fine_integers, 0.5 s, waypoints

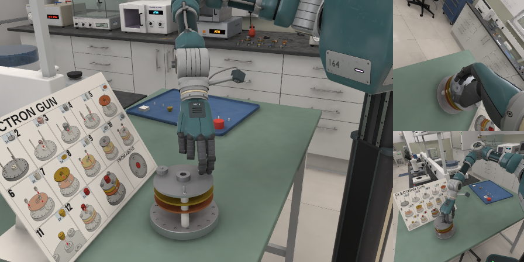R 476 -1 124, 0 0 -100, 37 93 0, 30, tips 15 24 124, 24 70 125, 7 69 125, -10 40 66, -22 39 59. Base. Camera 805 635 523, -40 -82 -41, -90 44 -1
47595,-107,12396,5842,30866,66,3013,1532,2429,12399,2361,6961,12531,657,6922,12549,-979,3990,6602,-2154,3932,5944,0,0,0

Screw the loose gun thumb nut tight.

47642,-191,12365,-4875,30991,36,3067,1557,2401,12414,2362,6955,12533,657,6951,12555,-983,3998,6588,-2111,3953,5927,-14,-8,-2
